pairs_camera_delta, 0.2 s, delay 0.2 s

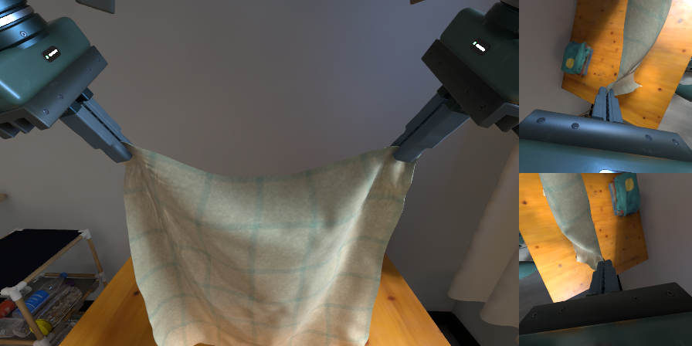R 171 -29 251, -21 60 77, 9 -77 63, 2. L -170 -29 262, 23 61 76, 3 77 -63, 2. Base. Head 0 22. Camera 1245, 0 -93 -38

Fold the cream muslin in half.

R: position x=+0 y=+0 z=+0 grip=+1 | L: position x=+0 y=+0 z=+0 rotation rx=+0.0 ry=+0.1 rz=+0.0 grip=+1 | base forward=+0 left=+0 turn_left=+0.0 | head pan=+0.0 tilt=+0.7
